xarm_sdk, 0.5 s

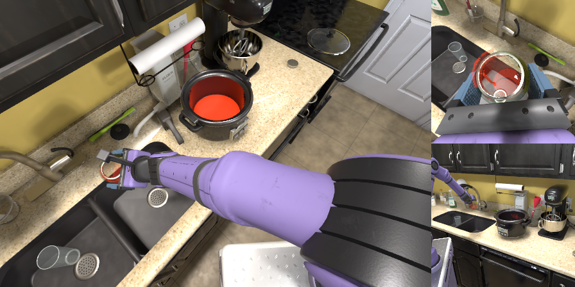R 550 574 1161, 23 84 -49, 96 -11 27, 81. Camera 321 307 1708, 48 -2 -88, -5 -100 0
arm.set_servo_cartesian([549.8, 574.0, 1161.0, 151.2, -55.9, 108.1])
arm.set_gripper_position(735)

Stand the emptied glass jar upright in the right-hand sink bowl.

arm.set_servo_cartesian([540.8, 627.9, 1051.0, 177.2, -53.1, 81.3])
arm.set_gripper_position(645)
